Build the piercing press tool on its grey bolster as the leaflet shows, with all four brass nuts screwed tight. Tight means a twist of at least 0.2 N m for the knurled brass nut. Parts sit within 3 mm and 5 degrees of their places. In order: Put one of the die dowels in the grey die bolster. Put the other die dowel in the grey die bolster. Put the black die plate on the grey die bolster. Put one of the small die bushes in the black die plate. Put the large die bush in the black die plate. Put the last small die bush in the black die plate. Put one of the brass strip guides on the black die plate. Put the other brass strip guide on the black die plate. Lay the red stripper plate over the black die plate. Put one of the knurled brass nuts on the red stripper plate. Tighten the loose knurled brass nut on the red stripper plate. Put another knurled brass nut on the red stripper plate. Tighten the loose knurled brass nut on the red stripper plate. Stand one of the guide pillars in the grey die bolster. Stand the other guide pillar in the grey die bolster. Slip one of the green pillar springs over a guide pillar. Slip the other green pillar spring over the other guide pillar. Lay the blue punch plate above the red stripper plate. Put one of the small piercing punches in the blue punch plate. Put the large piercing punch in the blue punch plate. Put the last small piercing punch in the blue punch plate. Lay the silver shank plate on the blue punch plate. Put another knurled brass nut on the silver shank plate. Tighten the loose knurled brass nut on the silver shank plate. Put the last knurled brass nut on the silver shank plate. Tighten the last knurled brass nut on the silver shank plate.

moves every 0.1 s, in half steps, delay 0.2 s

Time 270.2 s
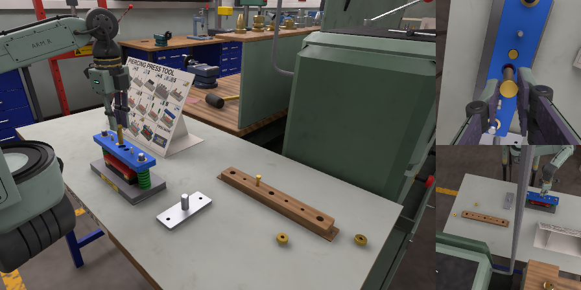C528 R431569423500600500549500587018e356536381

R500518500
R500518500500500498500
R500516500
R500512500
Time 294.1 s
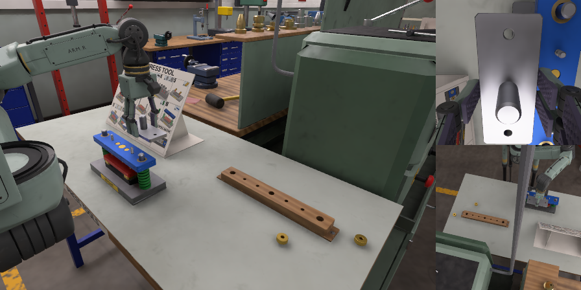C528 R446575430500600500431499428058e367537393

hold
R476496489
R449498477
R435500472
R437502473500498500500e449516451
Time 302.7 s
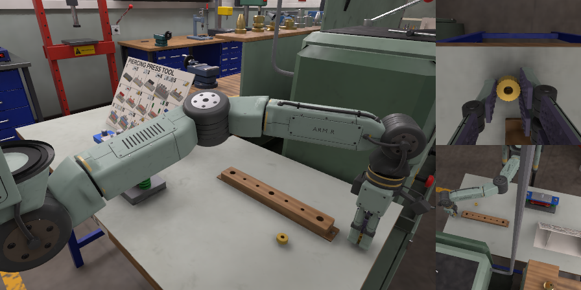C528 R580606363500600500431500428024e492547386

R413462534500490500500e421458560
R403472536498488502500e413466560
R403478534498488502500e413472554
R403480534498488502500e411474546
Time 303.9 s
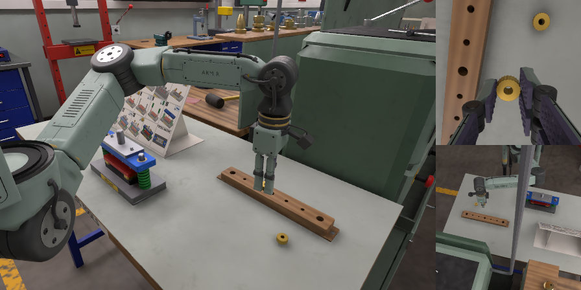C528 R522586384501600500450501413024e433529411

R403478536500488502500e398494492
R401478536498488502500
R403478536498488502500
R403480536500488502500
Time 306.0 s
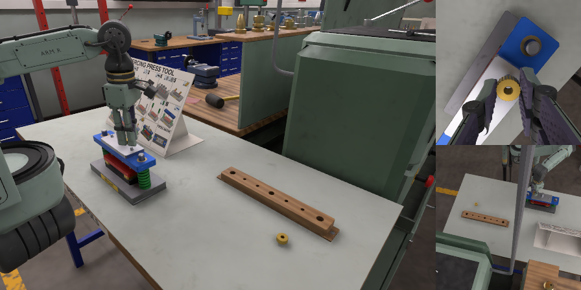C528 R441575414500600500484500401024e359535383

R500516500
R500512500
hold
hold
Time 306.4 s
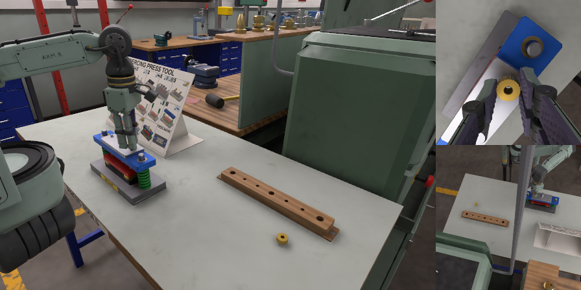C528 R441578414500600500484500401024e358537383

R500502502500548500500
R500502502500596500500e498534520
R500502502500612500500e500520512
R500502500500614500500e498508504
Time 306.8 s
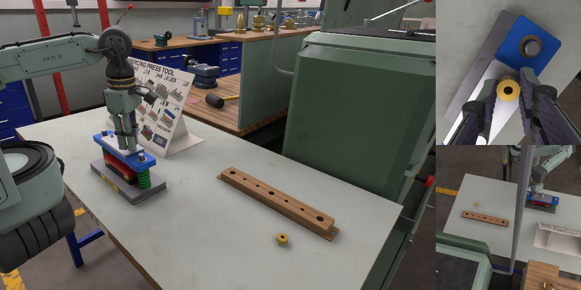C528 R441579414500600500459500409024e358541386

R500502502500614500500e498498498
R500502502500616500500e498502500
R500502502500614500500e500508504
R500502502500614500500e500500500
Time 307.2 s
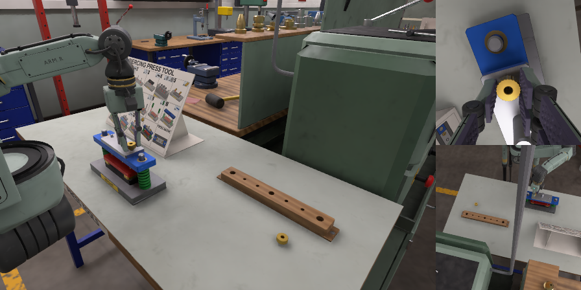C528 R441579414500600500404500471024e358542386

R500502502500614500500e498492494
R500502500500612500500e498500498
R500502502500616500500e500506504
R500502502500616500500e500500500
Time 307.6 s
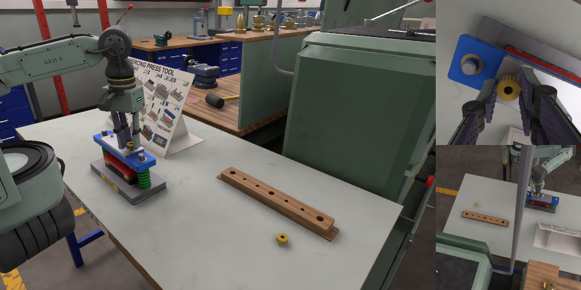C528 R441579414500600500416500554024e358541386

R500502500500616500500e498498498
R500502500500616500500e496508502
R500502502500616500500e500504502
R500502502500614500500e498492494
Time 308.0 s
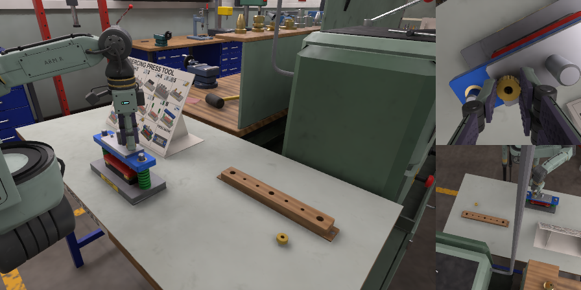C528 R441579414500600500487500599024e358542387

R500502500500614500500e498494496
R500502500500616500500e498506502
R500502500500614500500e498504500
R500502500500614500500e498500498
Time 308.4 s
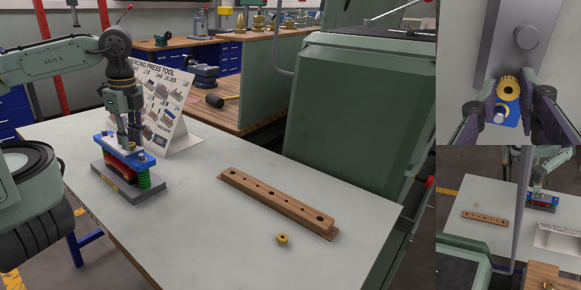C528 R441579414500600500568500574024e358542387

R500502500500616500500e498506502
R500502500500616500500e500504502
R500502500500614500500e500494496
R500502500500616500500e500512506
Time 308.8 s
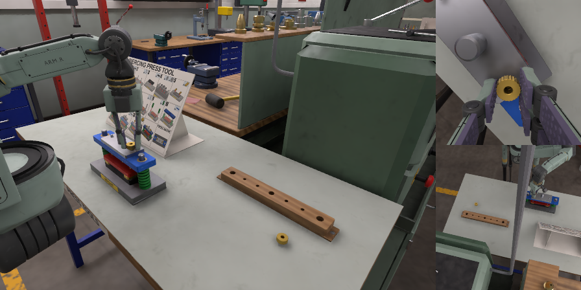C528 R441579414500600500600500497024e358542387

R500502500500614500500e500514508
R500502500500608500500e502522514
R500502500500566500500
R500502502500524500500
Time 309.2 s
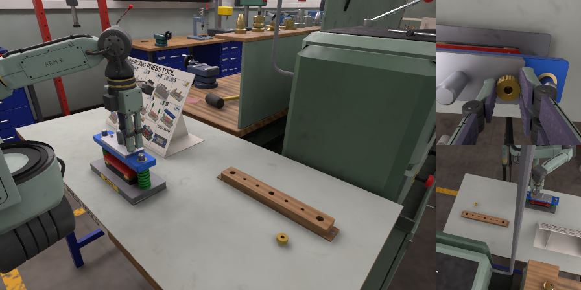C528 R441579414500600500562500422024e359545388

hold
hold
R500502500500498500510
R500502500500498500506
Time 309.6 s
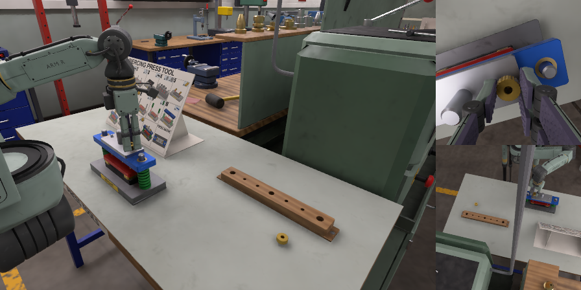C528 R441579414500600500546500411024e359547389

hold
hold
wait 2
R500500500500492500500
R500500500500454500500e498472482
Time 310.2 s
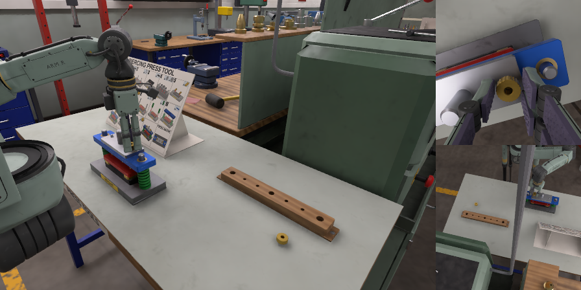C528 R441579414500600500546500411030e359547389

R500500500500414500500e495448468
R500498500500396500500e497440462
R500500500500390500500e497458472
R500500500500390498500e500484488
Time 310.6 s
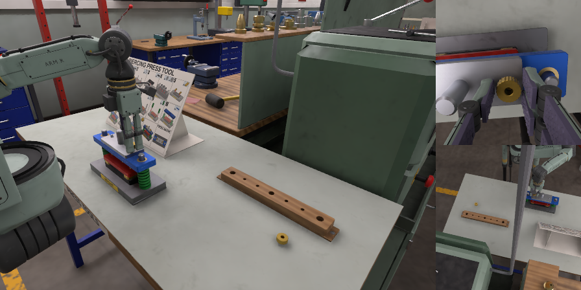C528 R441579414500600500579500439030e358537384

R500500500500392498500e498498496
R500500500500390500500e500506504
R500500500500392500500e502496498
R500500500500392500500e502492496
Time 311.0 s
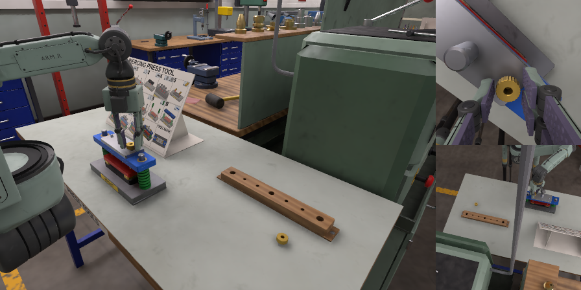C528 R441579414500600500599500517030e358536382

R500500500500392500500e502500502
R502500500500390500500e500506506
R500500500500390500500e500502502
R500500500500392500500e500500500
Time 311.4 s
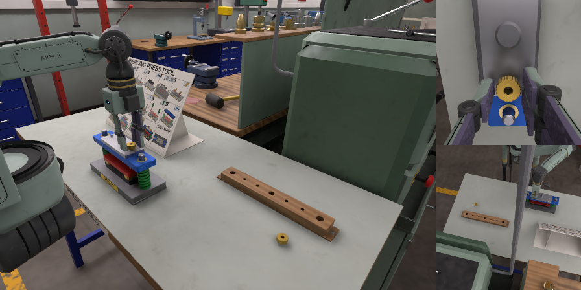C528 R441579414500600500554500584030e358535382

R500500500500392500500e500504502
R500500500498388500500e500506504
R500500500500392500500e500494496
R500500500500390500500e500494496
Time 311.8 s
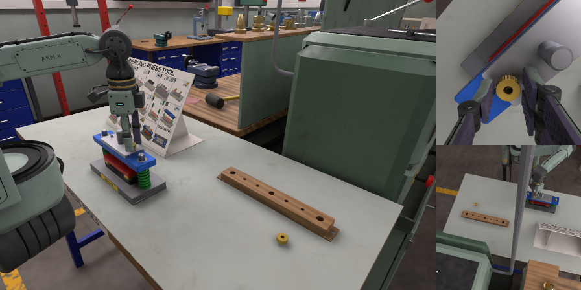C528 R441579414500600500475500597030e358536383

R500498500500392500500e498502500
R500500500500392498500e500502500
R500500500500392500500e500500500
R500500500500392500500e500504504
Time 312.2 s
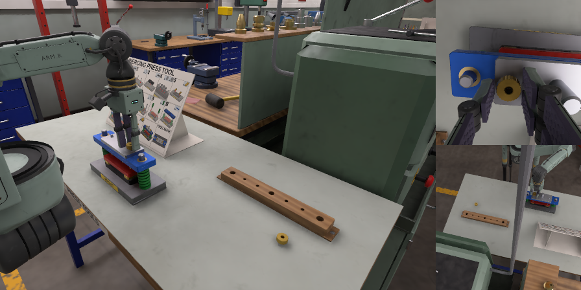C528 R441579414500600500412500547030e358535382

R500500500500392500500e500508506
R500500500500392500500e500502502
R500500500500392500500e500498498
R500500500500392500500e498496496
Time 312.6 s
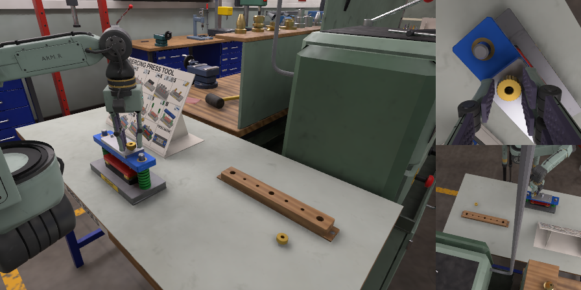C528 R441579414500600500406500467030e358536383

R500500500500392498500e500496496
R500500500500392498500e498498496
R500500500500398500500e500496498
R500500500500436500500
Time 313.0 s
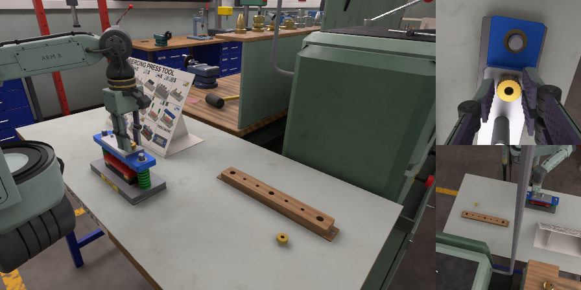C528 R441579414500600500460500409030e358535382

R500500500500476500500
hold
hold
R500500500500502500470
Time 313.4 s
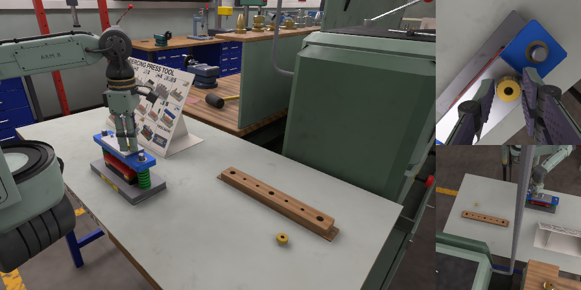C528 R441579414500600500498500400030e358534381

hold
hold
hold
hold
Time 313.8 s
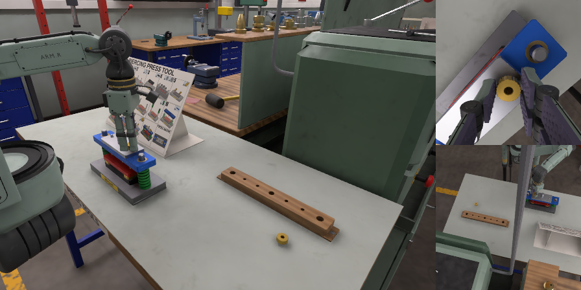C528 R441579414500600500498500400024e358534381

hold
R500500500500508500500
R500500500500546500500
R500500500500586500500
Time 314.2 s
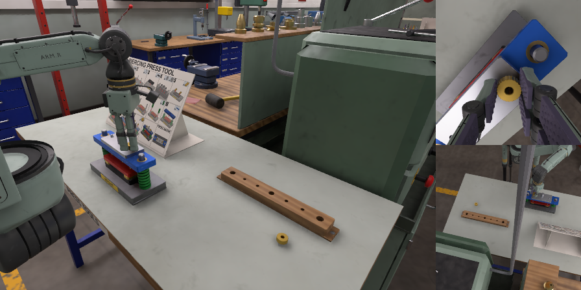C528 R441579414500600500497500400023e358534382

R500500500500604500500e503540526
R500500500500610500500e502516510
R500500500500610500500e500504502
R500500500500610500500e500500500
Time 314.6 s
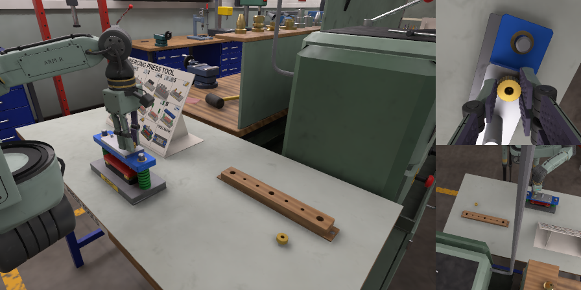C528 R441579414500600500438500421023e358542386

R500500500500608500500e500502502
R500500500500610500500e500500500
R500500502500608500500e500494496
R500500502500610500500e500502502
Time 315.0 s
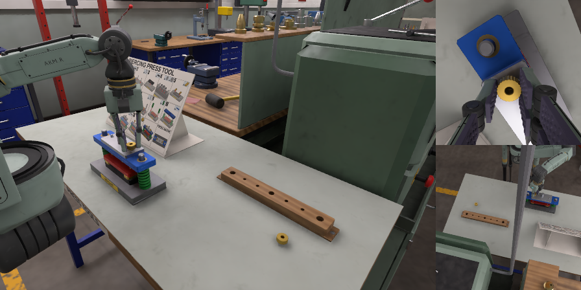C528 R441579414500600500400500492023e358542387

R500500502502608500500e500506504
R500500502502610500500e500498498
R500500502500610500500e498492494
R500500502500610500500e500502502
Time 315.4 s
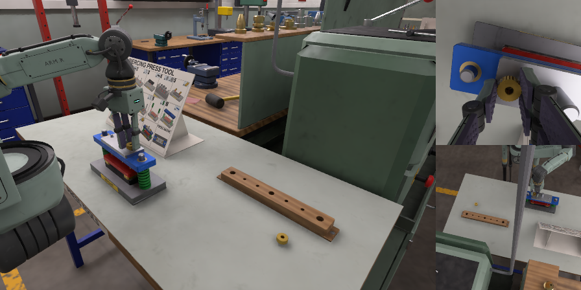C528 R441579414500600500427500568023e358542387

R500500502502608500500e500504502
R500500502502608500500e500498498
R500500502502608500500e500498498
R502500502502610500500e500498500
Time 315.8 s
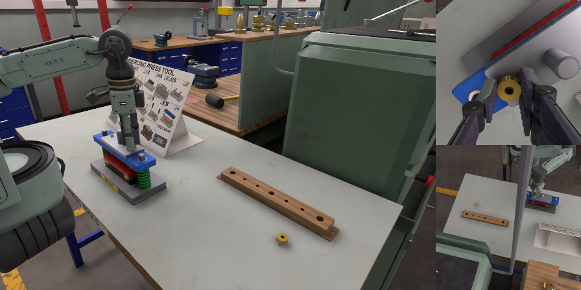C528 R441579414500600500500500600023e358542387

R502500502500610500500e500500502
R502500502500610498500e500502500
R502500500500610498500e498502498
R502500500502608498500e498496496
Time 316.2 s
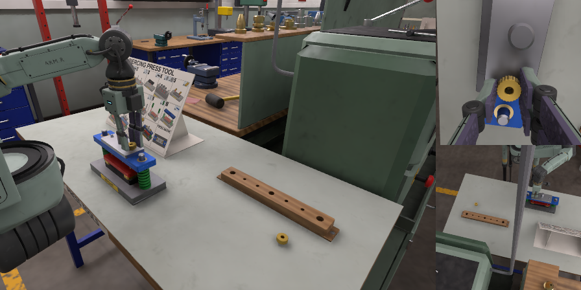C528 R441579414499600500574501567023e358542387

R502500500502610498500e498504500
R502500500500608500500e500506504
R502500500500610500500e500500500
R502500500500608500500e498512506
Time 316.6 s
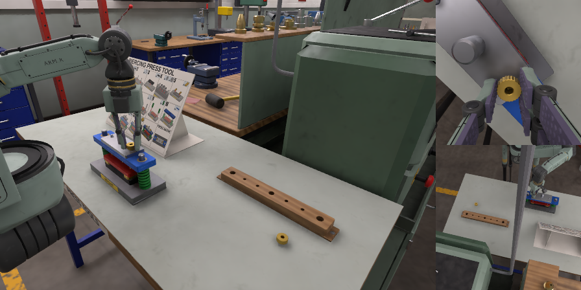C528 R441579414500600500600500491023e358543387

R502500500500608500500e500510506
R502500500500600500500e502514510
R502500500500564500500
R502500500500524500500
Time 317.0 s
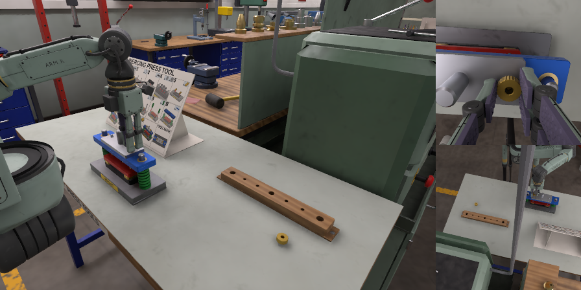C528 R441579414500600500562500422023e359545388

hold
hold
R500500500500500500510
R500500500500500500507
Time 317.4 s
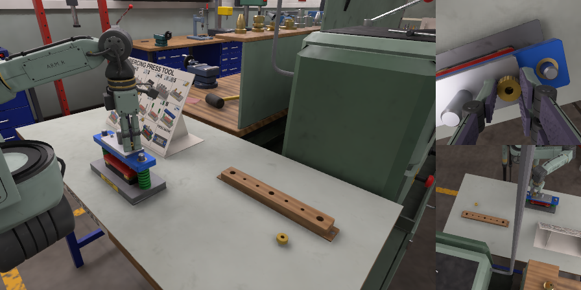C528 R441579414500600500546500411023e359546389

hold
hold
R500500500500490500500
R500500500500452500500e496472482
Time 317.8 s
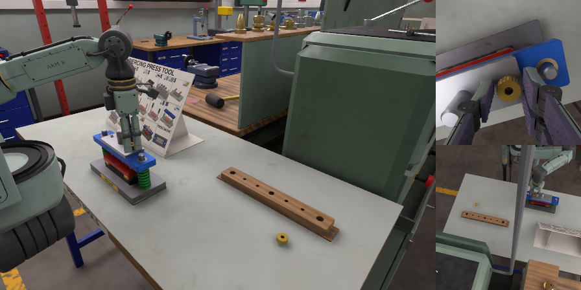C528 R441579414500600500545500411031e359546389

R500500500500414500500e495450468
R500498498500396500500e497442462
R500500500500390498500e497460472
R500500500500390498500e498482486
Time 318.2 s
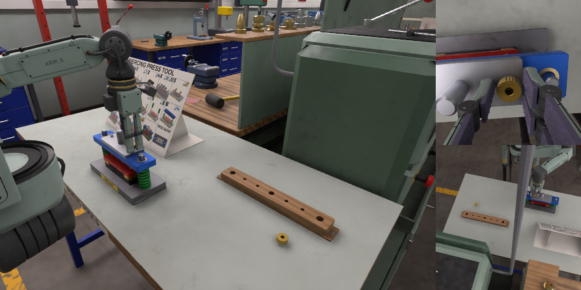C528 R441579414500600500579500438031e358537384

R500500500500390500500e500496498
R500500500500392500500e500506504
R500500500500394500500e500508504
R500500500500394500500e500502502
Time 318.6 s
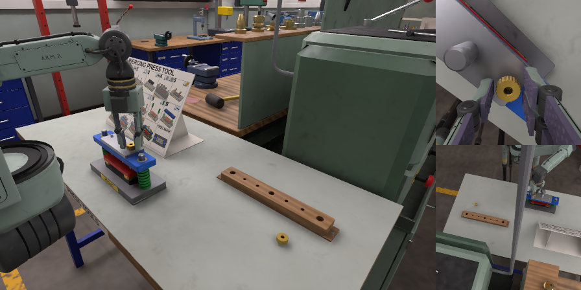C528 R441579414500600500598500518031e358535382

R500500500500392500500e500498500
R500500500500390500500e500496498
R500500500500392500500e500496496
R500500500500392500500e500498498
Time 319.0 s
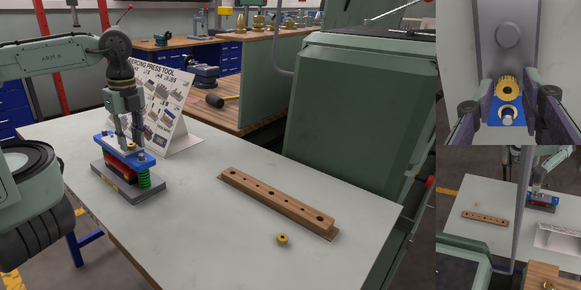C528 R441579414500600500554500584031e358535382

R500500500500392500500e500506504
R500500500500390498500e500510506
R500500500500392498500e500502500
R500500500498392500500e500496498
